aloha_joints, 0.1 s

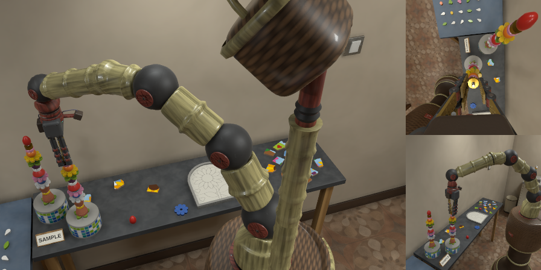R joints 9 30 18 63 0 68 -40, 736 -108 1114, 0 0 -100, 52 -85 0, 26. Torso joints 265. Base. Camera -21 705 2047, 24 -73 -64, -95 -30 -1
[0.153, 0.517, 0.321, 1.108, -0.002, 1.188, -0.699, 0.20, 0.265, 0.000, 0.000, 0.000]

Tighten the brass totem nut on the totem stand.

[0.153, 0.516, 0.321, 1.109, -0.003, 1.190, -0.212, 0.13, 0.265, 0.000, 0.000, 0.000]
